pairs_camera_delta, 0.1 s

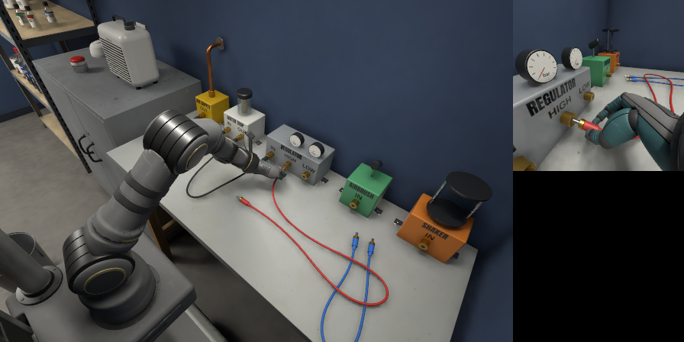R 77 8 886, 42 16 89, 77 46 -45, 3, tips 14 28 104, 14 51 105, 5 38 53. Base. Camera 651, 3 -72 -69

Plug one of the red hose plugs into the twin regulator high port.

position x=-2 y=-5 z=-2 rotation rx=-3.2 ry=-0.1 rz=+3.6 grip=-3 thumb thumb_x=+1 thumb_y=+8 thumb_z=-2 index index_x=+1 index_y=-8 index_z=-3 middle middle_x=+0 middle_y=+0 middle_z=+0 | base forward=+0 left=+0 turn_left=+0.0
